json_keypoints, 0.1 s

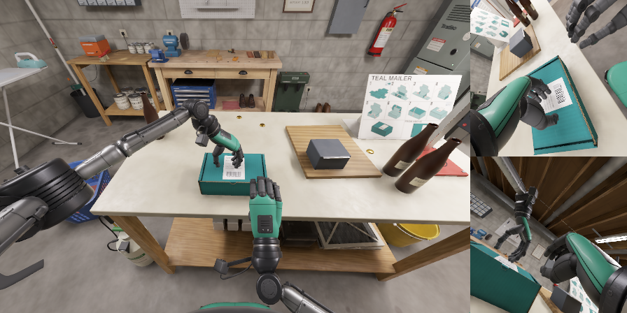R 389 -58 1038, 95 -3 -32, 32 4 95, 22, tips 15 28 124, 21 65 126, 4 65 125, -13 66 121, -27 68 109. L 515 30 1005, -1 15 -99, -14 98 15, 46, tips 15 -19 124, 21 -83 126, 4 -78 127, -12 -75 122, -28 -77 109. Base. Head 0 42. Camera 94 -1 1438, 73 0 -69, 0 -100 0
{"right": {"points": [275.2, -54.5, 1076.3, 382.0, -59.1, 1017.8, 395.6, -57.6, 1057.5], "thumb": [15.1, 28.3, 124.2], "index": [20.7, 65.0, 125.8], "middle": [3.7, 65.4, 125.1], "ring": [-12.7, 65.6, 121.5], "little": [-27.0, 68.1, 109.4]}, "left": {"points": [516.7, 12.4, 1123.7, 510.4, 62.2, 1009.8, 519.8, -2.5, 1000.2], "thumb": [14.9, -19.3, 124.3], "index": [21.3, -83.0, 125.7], "middle": [3.5, -77.8, 126.9], "ring": [-12.3, -75.0, 121.9], "little": [-27.6, -77.1, 109.0]}, "base": [0.0, 0.0, 0.000], "head": [-0.002, 0.733]}

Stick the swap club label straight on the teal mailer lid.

{"right": {"points": [270.2, -101.8, 1083.0, 377.2, -106.9, 1025.0, 390.7, -105.4, 1064.8], "thumb": [15.2, 28.7, 124.3], "middle": [3.8, 64.8, 125.1], "ring": [-12.6, 65.4, 121.4]}, "left": {"points": [491.1, 14.0, 1120.3, 484.9, 61.4, 1006.1, 493.5, 1.7, 997.1], "thumb": [15.0, -19.2, 124.4], "index": [21.3, -75.1, 125.2], "middle": [4.5, -75.1, 125.8], "ring": [-12.3, -74.9, 121.9], "little": [-27.1, -76.8, 109.1]}, "base": [-0.3, 0.1, 0.000], "head": [-0.003, 0.733]}
